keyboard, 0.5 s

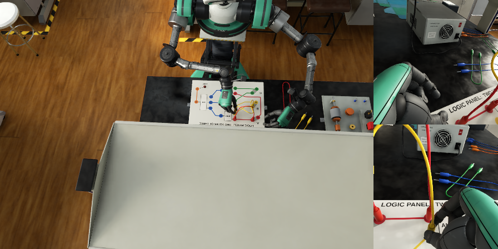R 149 1326 636, 42 87 -25, -46 -3 -89, 0, tips 18 35 124, 16 56 125, 6 45 63, -11 42 56, -22 42 51. L 300 1283 555, -72 67 19, 25 0 97, 12, tips 15 -27 124, 16 -66 125, 6 -44 74, -10 -40 66, -21 -39 60. Base. Camera 1396, -8 92 39, 100 8 0

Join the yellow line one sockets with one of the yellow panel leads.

R> a1 f7 thumb -1 1 -1
